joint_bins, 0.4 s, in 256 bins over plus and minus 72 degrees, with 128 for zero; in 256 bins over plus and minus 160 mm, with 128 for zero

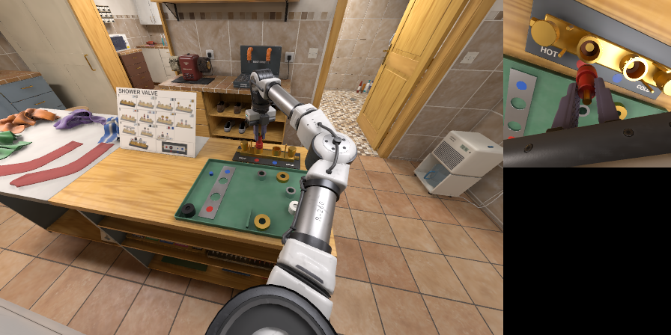R joints 18 103 -85 60 -81 101 6, 866 145 997, 1 0 -100, 61 -80 0, 21. Torso joints 582. Base. Camera 251 21 1381, 72 19 -67, 25 -97 0

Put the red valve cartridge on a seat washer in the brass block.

119 127 125 111 125 127 119 0 128 128 128 128
